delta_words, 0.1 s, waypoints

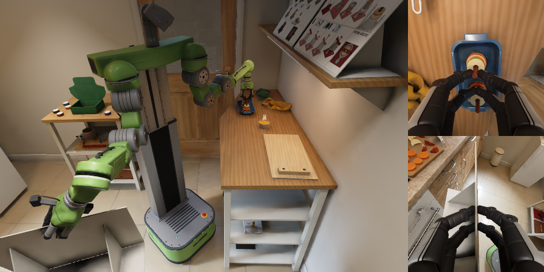R -457 538 371, -69 72 -5, -28 -20 94, 0, tips 18 -5 145, 18 8 146, -18 8 146, -18 -5 146. L 291 706 1550, 3 100 -1, -99 3 11, 5, tips 19 9 146, 18 -12 147, -18 -6 145, -18 5 145. Base. Camera 1662, -3 55 83, 100 5 0

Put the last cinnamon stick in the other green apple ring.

R up 1 tipaway 0t500514492i500478488m500477487r500519490 L down 12 tipaway 0 close 5t500501500i500499500m500499500r500501500 B500500500
